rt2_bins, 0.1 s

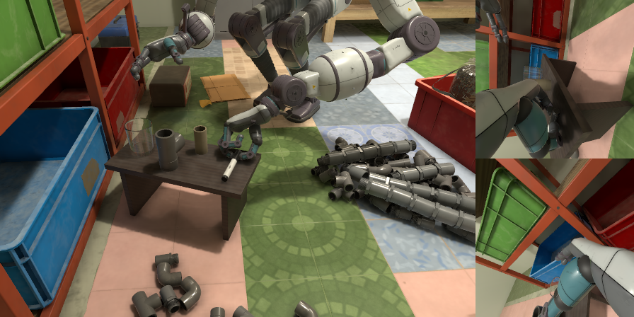R 735 -23 412, 68 71 -19, 67 -71 -22, 119, tips 21 -14 152, 30 130 154, 6 130 155. L 740 301 211, 66 29 -69, -40 92 0, 5, tips 24 -39 133, 27 -74 135, 9 -54 82. Camera 1342 839 783, -62 -54 -58, -66 75 0

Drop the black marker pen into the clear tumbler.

0 128 128 128 128 128 128 0 128 128 128 128 128 128 128 128 128 129 127 141 123 126 129 255 128 130 129 127 125 129 128 128 127
